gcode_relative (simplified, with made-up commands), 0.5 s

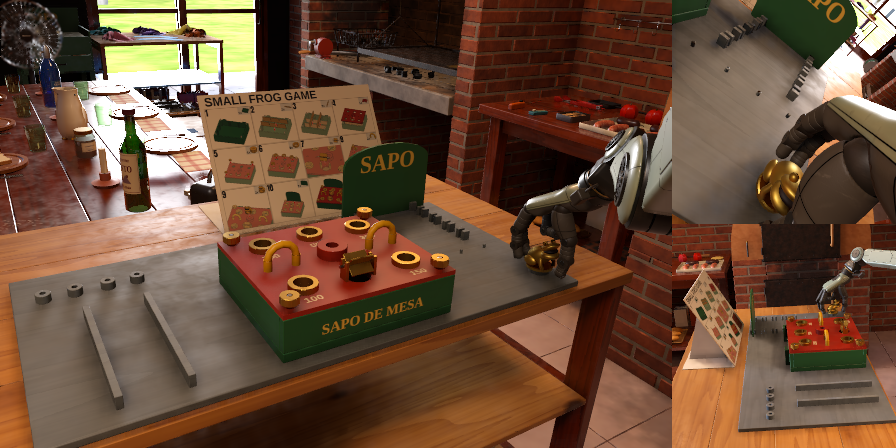R 724 -351 40, 0 0 -100, 97 23 0, 71, tips 19 11 149, 31 101 150, 8 101 150, -14 48 80. Base. Camera -118 308 522, 88 -27 -39, -28 -96 3

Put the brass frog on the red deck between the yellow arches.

G91 G1 X0.2 Y0.1 Z-2.0 A0.2 B0.2 C0.0 S61.3
M100 (thumb) -0.4 4.7 0.0
M100 (index) 0.2 -5.8 0.0
M100 (middle) -0.2 -5.0 0.0
